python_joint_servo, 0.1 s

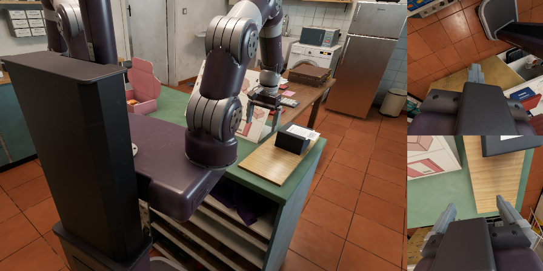R joints 3 20 26 96 0 39 6, 445 -209 138, -1 -1 -100, -16 -99 1, 94. L joints 70 18 24 109 -7 42 -104, 143 473 130, -15 -18 -97, -63 -74 24, 0. Torso joints 776. Base. Camera -394 -395 551, 77 39 -50, 48 -88 4
right.servo_j([0.055, 0.351, 0.457, 1.672, -0.007, 0.673, 0.107])
right.gripper.move(0.094)
left.servo_j([1.225, 0.306, 0.417, 1.905, -0.125, 0.738, -1.821])
left.gripper.move(0.000)
torso.move(0.776)
base.move(0.000, 0.000, 0.000)

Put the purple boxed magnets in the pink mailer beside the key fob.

right.servo_j([0.073, 0.357, 0.460, 1.659, -0.014, 0.630, 0.096])
